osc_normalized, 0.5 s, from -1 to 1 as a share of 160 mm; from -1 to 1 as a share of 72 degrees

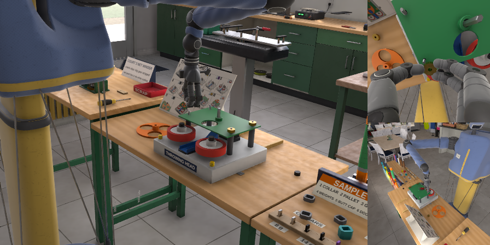R 519 -153 961, 0 0 -100, -32 -95 0, 16, tips 0 -20 157, 15 19 160, -15 18 159. Base. Camera -515 -1518 1548, 55 75 -36, 81 -58 3

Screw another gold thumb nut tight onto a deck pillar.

[0.015, 0.051, -0.087, 0.002, -0.002, 0.028, 0.99, 0.000, 0.000, 0.000, 0.000, 0.000, 0.000, 0.000, 0.000, 0.000, 0.000, -0.001, -0.001]
